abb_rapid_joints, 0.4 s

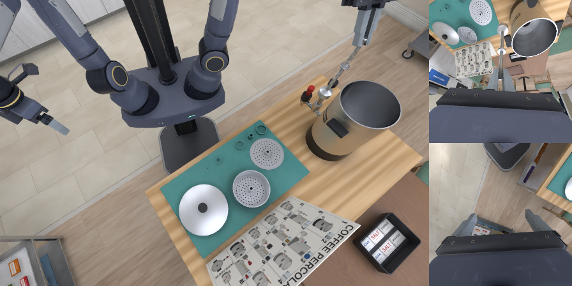R joints 23 -20 5 109 -17 85 22, 250 -360 341, 0 0 -100, 64 77 0, 110. L joints 80 -7 38 63 11 89 -47, 365 488 511, 48 -4 -87, 7 100 0, 9. Torso joints 588. Base. Camera 680 55 872, -40 8 -91, 27 96 -3
T_ROB_R: MoveAbsJ [23.1,-20.3,5.2,109.2,-17.2,84.6,22.3], vmax, fine, tool0;
T_ROB_R: g_MoveTo 110.0;
T_ROB_L: MoveAbsJ [79.7,-6.5,37.7,62.9,10.8,89.2,-47.3], vmax, fine, tool0;
T_ROB_L: g_MoveTo 9.0;
Set_torso [588.1];
Set_base [0.0,0.0,0.0];

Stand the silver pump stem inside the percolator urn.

T_ROB_L: MoveAbsJ [69.1,9.9,44.0,51.8,-20.3,80.0,-11.5], vmax, fine, tool0;
T_ROB_L: g_MoveTo 0.3;
